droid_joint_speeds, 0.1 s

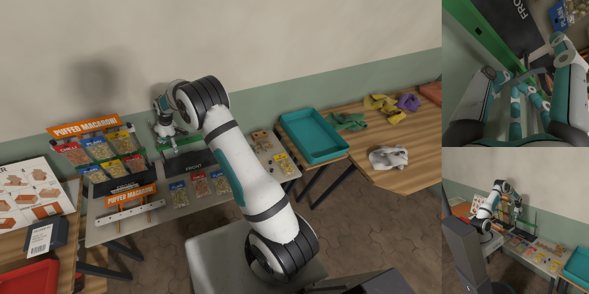R joints -16 53 78 8 37 -79, 713 206 230, 17 13 -98, 1 99 13, 9, tips 0 -20 145, 89 -29 145, 5 7 142, -5 7 143, -32 -11 151. Torso joints 788. Base. Camera 12 163 1007, 57 -20 -79, -33 -94 0

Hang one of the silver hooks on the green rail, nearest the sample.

[0.00, -0.03, 0.01, 0.00, 0.02, 0.00, 0.80, 0.000, 0.000, 0.000, 0.000, 0.000, 0.000, 0.000, 0.000, 0.000, 0.000, 0.000, 0.000, 0.000, 0.000, 0.000, -0.001, 0.000, 0.000, 0.00]
